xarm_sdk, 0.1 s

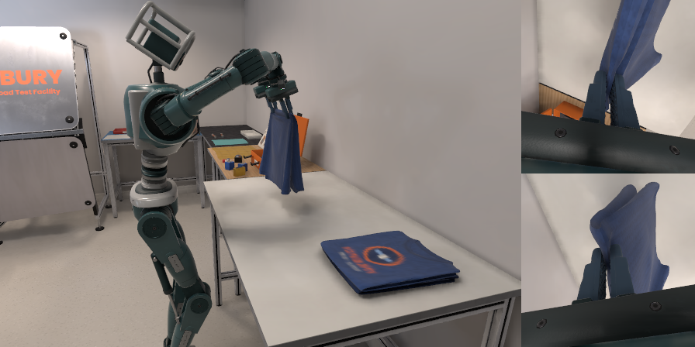R 505 -110 434, 33 0 -94, -94 1 -33, 7. L 512 96 435, 34 0 -94, -94 0 -34, 7. Base. Camera 32 -1334 581, 27 92 -28, 96 -28 -1
right.set_servo_cartesian([504.5, -109.5, 433.6, -160.4, -0.1, -90.4])
right.set_gripper_position(54)
left.set_servo_cartesian([512.2, 95.9, 435.4, -160.1, -0.1, -90.2])
left.set_gripper_position(56)
base.move(0.0, 0.0, 0.0)

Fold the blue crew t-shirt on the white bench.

right.set_servo_cartesian([504.2, -110.1, 434.2, -160.4, -0.1, -90.5])
right.set_gripper_position(32)
left.set_servo_cartesian([511.7, 96.1, 435.8, -160.0, 0.1, -90.2])
left.set_gripper_position(45)
base.move(2.7, -28.5, 0.0)
